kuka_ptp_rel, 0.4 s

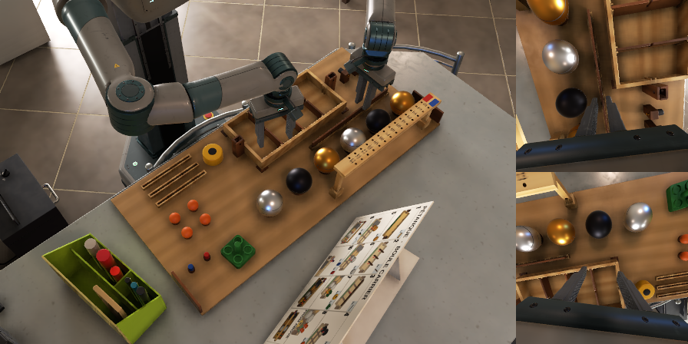R joints 88 18 -95 95 -92 84 -84, 598 -23 1018, -1 0 -100, -33 -94 0, 73. L joints 76 44 -84 92 79 -86 -43, 646 286 966, 0 0 -100, -100 1 0, 20. Torso joints 816. Base. Camera 1197 -598 2181, -40 34 -85, 65 76 0

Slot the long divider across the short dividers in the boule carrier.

R: PTP_REL {A1 2.99, A2 -0.04, A3 1.31, A4 -11.86, A5 3.40, A6 2.13, A7 2.91}
R: GRIP(89.6)
L: PTP_REL {A1 -0.23, A2 -0.09, A3 0.23, A4 -0.19, A5 -0.16, A6 -0.05, A7 -0.14}
